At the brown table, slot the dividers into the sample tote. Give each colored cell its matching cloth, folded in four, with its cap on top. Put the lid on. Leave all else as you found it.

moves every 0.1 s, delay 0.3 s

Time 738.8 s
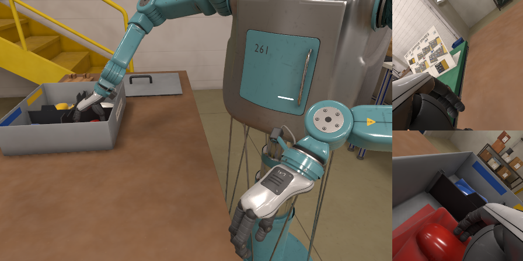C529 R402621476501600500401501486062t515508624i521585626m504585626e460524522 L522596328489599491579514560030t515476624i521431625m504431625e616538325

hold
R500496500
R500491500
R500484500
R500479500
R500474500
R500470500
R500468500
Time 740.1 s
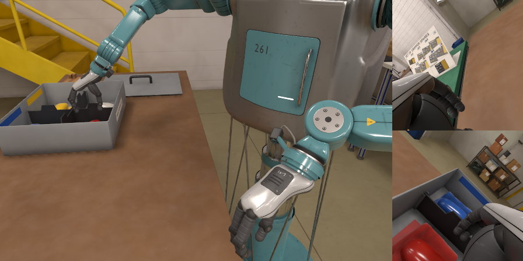C529 R402600476500600501401500486062t515508624i521586626m504585626e464514529 L522596328489599491579514560030t515476624i521431625m504431625e616538325

R506468503
R507469502500500500500
R506474503
R505478502
R503483502
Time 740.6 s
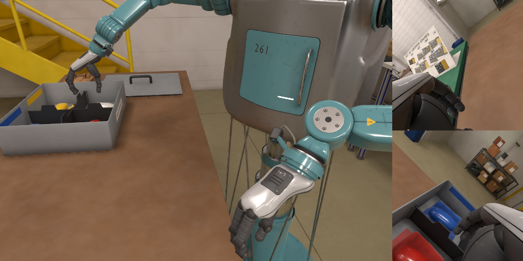C529 R404583477500600500401500486062t515508624i521586626m504585626e469507534 L522596328489599491579514560030t515476624i521431625m504431625e616538325

R502488501
R501494501
hold
R500500500
hold
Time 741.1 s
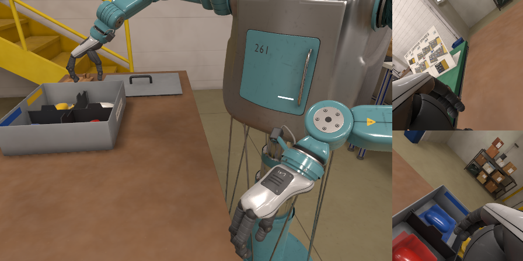C529 R406574478500600500401500486062t515508624i521586626m504585626e473503537 L522596328489599491579514560030t515476624i521431625m504431625e616538325

hold
B498498499
B494490495
B487479491
B480468486
B473460482
B469453479
B467449478
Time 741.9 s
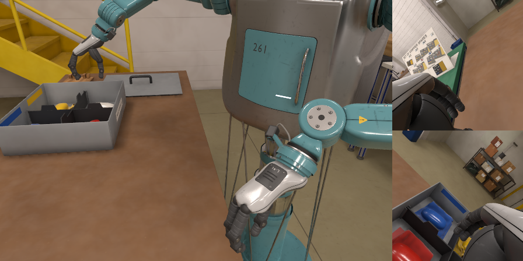C529 R406573485500600501401500487062t515508624i521586626m504585626e473503544 L519596332488599492580514559030t515476624i521431625m504431625e613538329

B466448478
B467450478
B469453479
B473459481
B478467485
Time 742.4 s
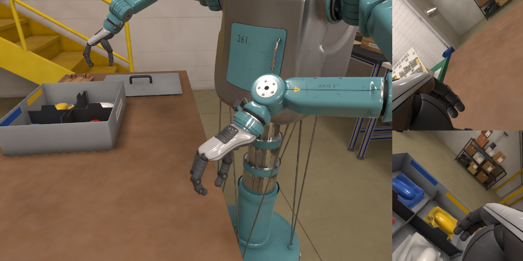C529 R403574528500600500400500495062t515508624i521586626m504585626e475503581 L505596368488599492584514552030t515476624i521431625m504431625e598538356

B484476489
B492487494
hold
hold
hold
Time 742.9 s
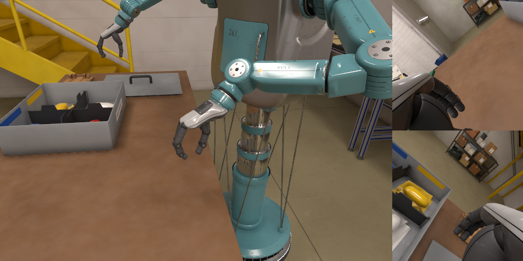C529 R405574564500600500400500502062t515508624i521586626m504585626e480503612 L495596397488599493587514547030t515476624i521431625m504431625e588538379

hold
hold
hold
hold
hold
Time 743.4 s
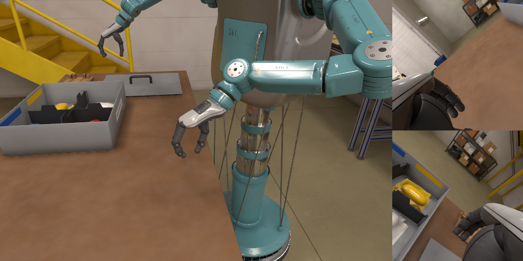C529 R405573565500600500400500502062t515508624i521586626m504585626e480503613 L495596398487599493587514546030t515476624i521431625m504431625e587538380

hold
R501501503500502500500t500505500i500496500m500495500
R502501506500505500500
R503501510500508500500i500496500
R504502513500510500500t500503500i500499500
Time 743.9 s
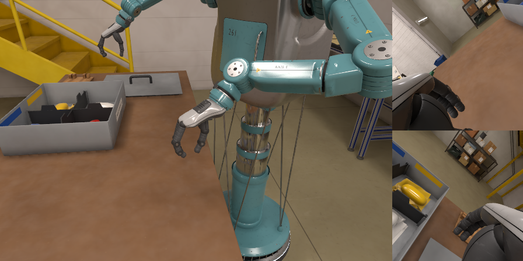C529 R405573565500600500400500502062t515508624i521586626m504585626e480503613 L495596398487599493587514546030t515476624i521431625m504431625e587538380

R506503517500513500500t500508499i500496499m500498499
R507503519500515500500t500501500i500498500m500499500
R507503520500516500500t500498500
R507503521500516500500i500501500m500501500
R507503521500516500500t500498500
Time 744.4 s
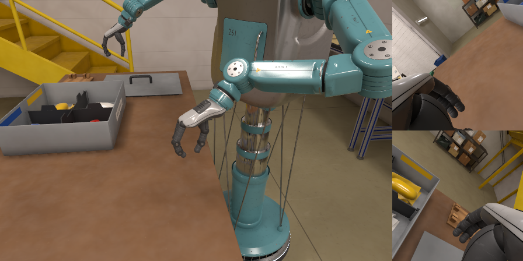C529 R407574571500600500402500517051t515515624i521581625m504580625e482502614 L495596398487599493587514546030t515476624i521431625m504431625e587538380

R507503521500516500500
R507503520500516500500
R507503521500516500500
R507504521500516500500
R507504521500517500500
